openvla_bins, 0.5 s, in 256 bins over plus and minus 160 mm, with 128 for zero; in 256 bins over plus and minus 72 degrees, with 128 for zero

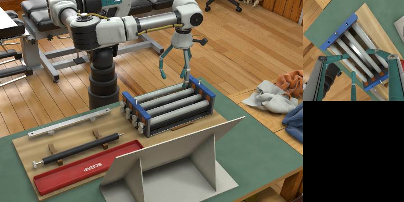R 106 -90 1513, -5 81 58, -64 42 -64, 74, tips 0 -22 200, 47 27 199, -46 27 200. Base. Camera 958, 4 -81 -58

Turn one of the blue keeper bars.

196 124 152 127 150 144 107 128 128 128 128 128 128 128 128 128 128 128 128
